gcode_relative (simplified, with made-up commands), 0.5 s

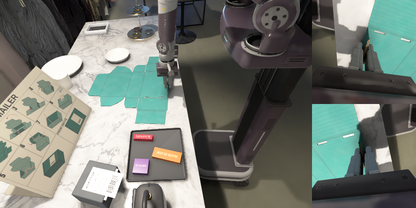R 387 -79 60, 1 0 -100, -100 7 -1, 12. L 386 68 60, 0 0 -100, 100 9 0, 12. Base. Camera 325 761 663, 13 -68 -73, -99 -10 -8

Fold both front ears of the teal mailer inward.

T1 G91 G1 X1.5 Y-1.3 Z0.1 A-0.1 B-0.1 C-2.9 S22.3
T2 G91 G1 X0.8 Y1.3 Z0.0 A-0.1 B-0.1 C3.1 S22.7
